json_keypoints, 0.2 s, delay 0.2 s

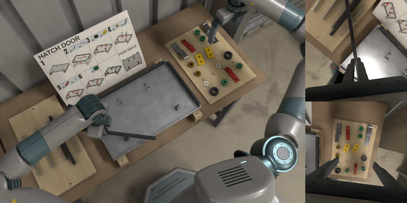R 573 -481 193, -1 0 -100, -1 -100 0, 128. L 483 162 138, 1 1 -100, 78 -63 0, 11. Base. Camera 138 155 1169, 31 -20 -93, -53 -85 0
{"right": {"points": [573.1, -480.9, 312.7, 573.0, -406.8, 192.7, 572.0, -554.8, 192.6]}, "left": {"points": [481.7, 161.5, 257.7, 494.6, 152.5, 137.7, 470.6, 172.1, 137.7]}, "base": [0.0, 0.0, 0.000]}

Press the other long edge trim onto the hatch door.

{"right": {"points": [573.2, -481.4, 312.9, 573.2, -407.2, 193.0, 572.2, -555.2, 192.8]}, "left": {"points": [419.3, 40.8, 259.0, 429.0, 38.5, 139.0, 409.4, 43.7, 139.1]}, "base": [0.0, -0.1, 0.000]}
